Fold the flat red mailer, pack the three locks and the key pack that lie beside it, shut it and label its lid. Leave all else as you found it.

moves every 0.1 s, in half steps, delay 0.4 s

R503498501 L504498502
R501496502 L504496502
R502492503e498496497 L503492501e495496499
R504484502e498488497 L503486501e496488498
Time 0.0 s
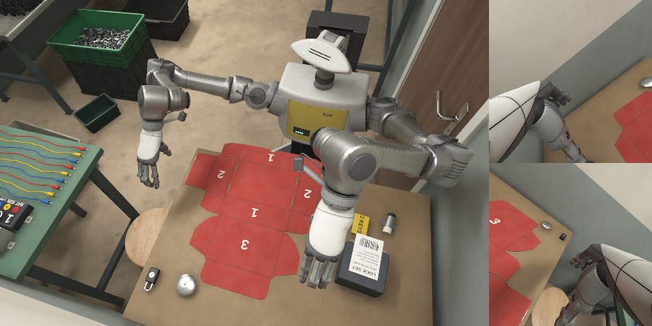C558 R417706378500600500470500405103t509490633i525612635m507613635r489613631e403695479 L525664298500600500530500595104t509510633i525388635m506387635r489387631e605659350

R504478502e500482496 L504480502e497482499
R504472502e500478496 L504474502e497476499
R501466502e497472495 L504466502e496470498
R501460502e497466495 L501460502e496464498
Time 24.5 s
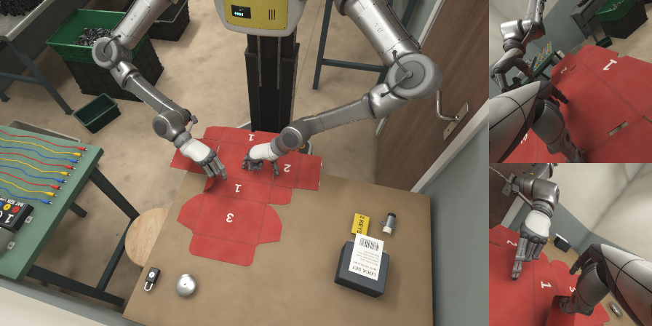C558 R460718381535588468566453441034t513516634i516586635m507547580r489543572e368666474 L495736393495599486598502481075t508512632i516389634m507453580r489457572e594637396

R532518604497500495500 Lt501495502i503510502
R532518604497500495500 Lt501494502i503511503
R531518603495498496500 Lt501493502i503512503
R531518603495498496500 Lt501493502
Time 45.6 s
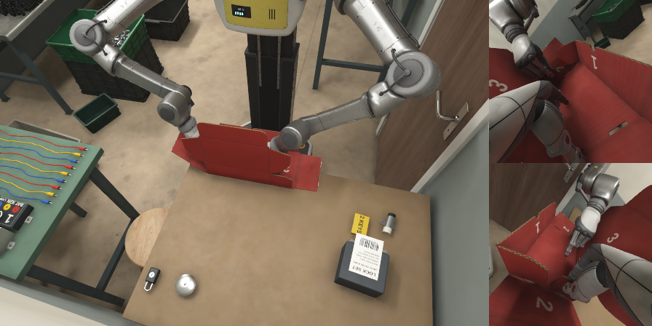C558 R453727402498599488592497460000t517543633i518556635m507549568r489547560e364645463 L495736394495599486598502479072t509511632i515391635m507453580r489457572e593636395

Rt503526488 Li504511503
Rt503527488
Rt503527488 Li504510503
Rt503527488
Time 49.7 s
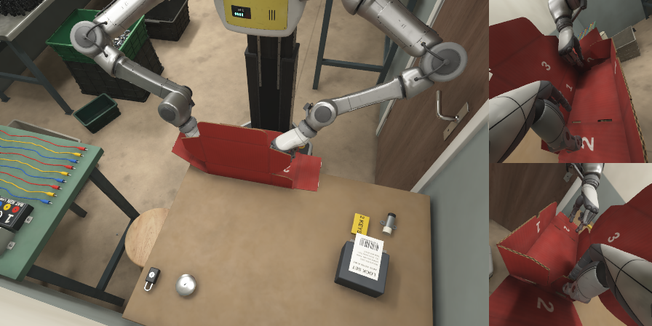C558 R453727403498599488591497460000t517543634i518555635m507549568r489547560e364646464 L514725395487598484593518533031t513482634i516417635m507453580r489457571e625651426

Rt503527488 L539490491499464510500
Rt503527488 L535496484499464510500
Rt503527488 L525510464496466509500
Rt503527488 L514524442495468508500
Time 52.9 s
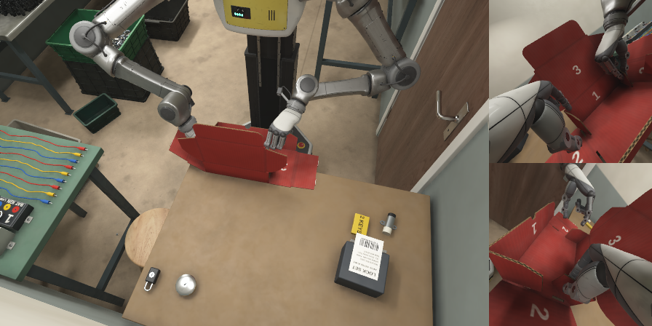C558 R453727403497599488591498459000t517543633i518556635m507549568r489547560e364645464 L508717404476590463548544576036t513485634i517412636m507453581r489457571e619687459

Rt503527488 L518498519
Rt503527488
Rt503527488 L500500500
Rt503527488
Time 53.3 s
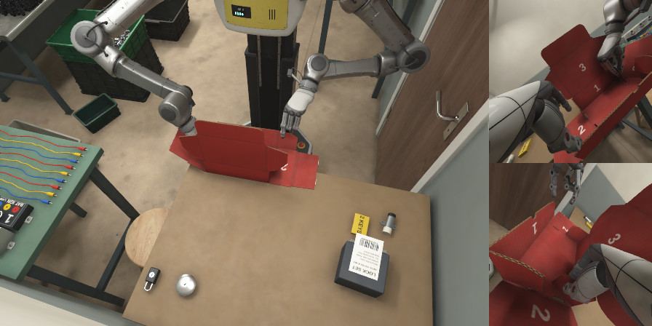C558 R453727403498599488591497460000t517543633i518556635m507549568r489547560e364646464 L521713419480591463543542580035t513485634i516414636m507453581r489457571e628682474

Rt503527488
Rt503527488
Rt503527488 L500502500
Rt503527488 L502504499
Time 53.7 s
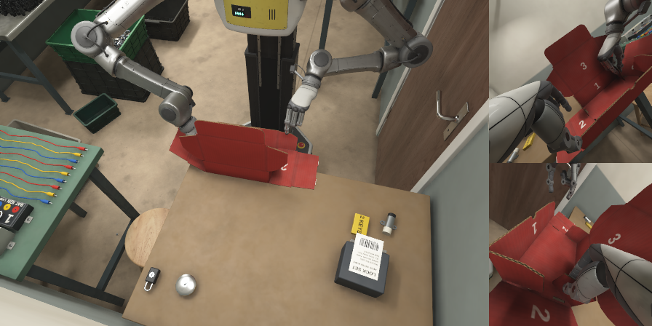C558 R454727403498599488591497460000t517543633i518556635m507549568r489547560e364646464 L524712422481591464542541581035t513485634i516414636m507453581r489457571e630680477

Rt503527488
Rt503527488
Rt503527488
Rt503527488
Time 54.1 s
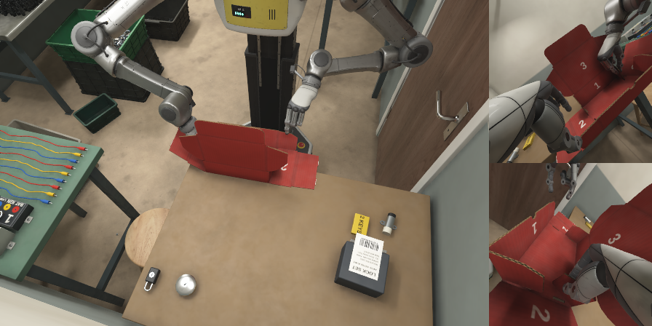C558 R454727403498599488591497460000t517543633i518556635m507549568r489547560e364646464 L524713422481591464541541581035t513485634i516414636m507453581r489457571e630680477

R496520500504500500500t503527488 L502504511
R496520500511500498500t503527488e509480476 L507512531500498500500
R496520500515498498500t503527488e513468464 L513524553
R496520498517498497500t503527488 L517534571500496500500
R496518498515500498500t503527488 L519550568497494502500e509488569
Rt503527488 L521570546490494503500e507488551
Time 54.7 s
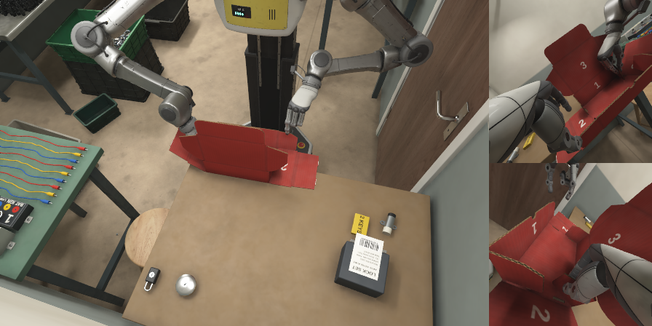C558 R454727403498599489591497459000t517543633i518556635m507549568r489547560e364645463 L524713423481591464542541581035t513485634i516414636m507453581r489457571e630680478

Rt503527488 L520584514485496506500e501496529
Rt503527488 L518590483482496509500e490512503
Rt503527488 L512570462484496508500
Rt503527488 L506534452491498505500
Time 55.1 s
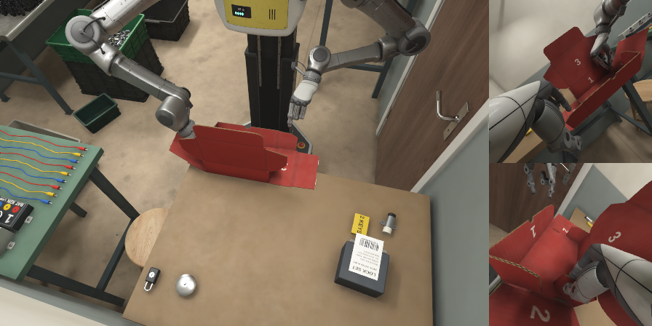C558 R453727403501600498592499460000t517543633i518556635m507549568r489547560e366638457 L528721436482591462538542582035t513485634i516414636m507453581r489457571e632678492

Rt503527488 L501504451
Rt503527488 L496490454500504500500
Rt503527488 L488482456502506499500
Rt503527488 L481478460503506498500
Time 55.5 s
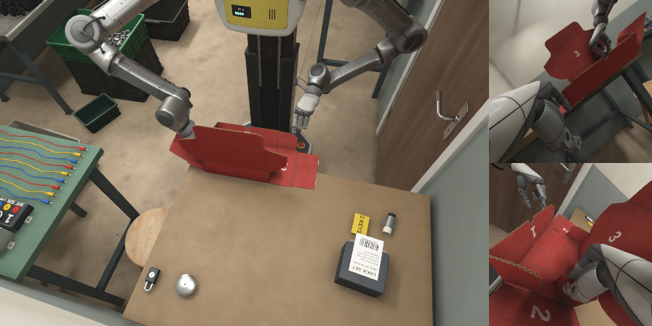C558 R453727403500600498592499460000t517543633i518556635m507549568r489547560e366637457 L531738434479584450533555577035t513485634i516414636m507453581r489457571e630680495

Rt503527488 L473474467507508496500e496504463
Rt503527488 L468472470510508494500e492506456
Rt503527488 L462468479515508494500e488508453
Rt503527488 L457464491515510494500i500498499
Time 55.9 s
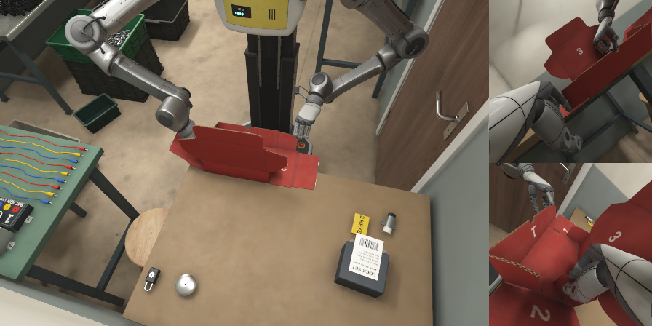C558 R453727403500600498592499460000t517543633i518556635m507549568r489547560e366638457 L531737424477583449534556576035t513485634i516414636m507453581r489457571e630681488

Rt503527488 L452464505515510491500
Rt503527488 L449466519515506491500
Rt503527488 L448476534514504492500i500498500
Rt503527488 L451492543508502493500e454544493
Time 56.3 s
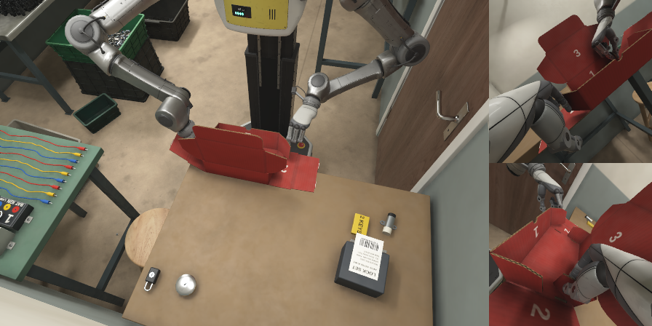C558 R453727402500600499592499460000t517543633i518556635m507549568r489547560e366637457 L524731418477588457541548578035t513485634i516415636m507453581r489457571e629682479

Rt503527488 L459506545504502495500i501499501
Rt503527488 L471514541
Rt503527488 L483520538
Rt503527488 L491520536i501502500
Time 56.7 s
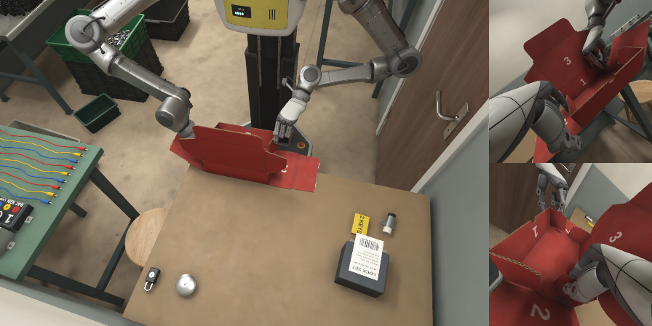C558 R453727402501600498592499460000t517543633i518556635m507549568r489547560e366637457 L513725422481593469547537580035t513485634i516414635m507453581r489457571e622688472

Rt503527488 L491512517
Rt503527488 L485494486501500502500
Rt503527488 L480482463i500503500
Rt503527488 L479476454e478508452
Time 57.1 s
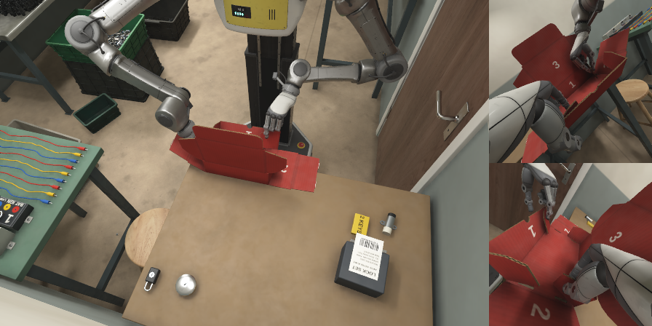C558 R453727402500600499592499460000t517543633i518556635m507549568r489547560e366637457 L507728431483594471549534580036t513485634i516412636m507453581r489457571e615695476

Rt503527488 L481472453e476506449
Rt503527488 L481468456498500501500e475506454
Rt503527488 L494458478493496504500i500499500e487506487
Rt503527488 L519442516484488508500t500499500e507502535
